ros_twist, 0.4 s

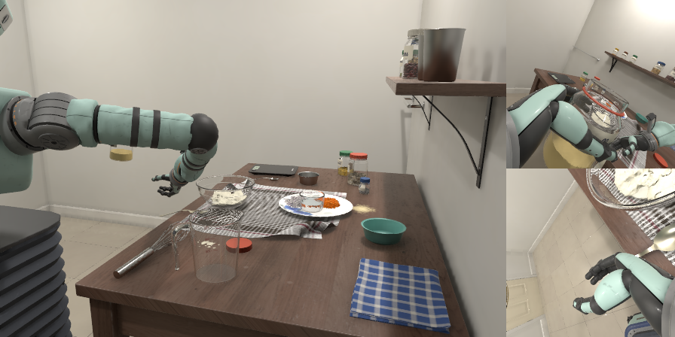R 538 -201 97, 10 99 -11, 56 -15 -81, 35, tips 13 15 104, 17 63 105, 3 63 105. L 602 -34 224, -40 -88 -25, -91 42 -4, 73, tips 12 9 103, 17 -80 105, 3 -74 107. Camera -612 -887 468, 93 28 -24, 29 -96 0

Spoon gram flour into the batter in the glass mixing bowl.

right_twist: {linear: {x: 0.000, y: 0.040, z: -0.010}, angular: {x: 0.55, y: 0.74, z: -0.61}}
right_gripper: {position: 0.035}
right_thumb: {thumb_x: 0.000, thumb_y: 0.000, thumb_z: 0.000}
right_index: {index_x: 0.000, index_y: 0.000, index_z: 0.000}
right_middle: {middle_x: 0.000, middle_y: 0.000, middle_z: 0.000}
left_twist: {linear: {x: 0.000, y: 0.000, z: 0.000}, angular: {x: 0.00, y: 0.00, z: 0.00}}
left_gripper: {position: 0.058}
left_thumb: {thumb_x: 0.000, thumb_y: 0.000, thumb_z: 0.000}
left_index: {index_x: 0.000, index_y: 0.000, index_z: 0.000}
left_middle: {middle_x: 0.000, middle_y: 0.000, middle_z: 0.000}
